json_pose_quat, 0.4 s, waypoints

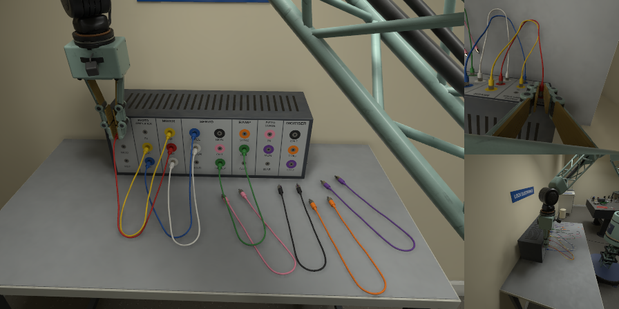R 782 592 174, 4 0 -100, 0 100 0, 12. Base. Camera -7 254 619, 84 2 -55, 3 -100 0
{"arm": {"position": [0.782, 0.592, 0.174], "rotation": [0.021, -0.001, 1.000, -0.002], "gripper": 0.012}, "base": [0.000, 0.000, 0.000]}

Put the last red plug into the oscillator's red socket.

{"arm": {"position": [0.795, 0.593, 0.174], "rotation": [0.033, 0.000, 0.999, 0.000], "gripper": 0.000}}
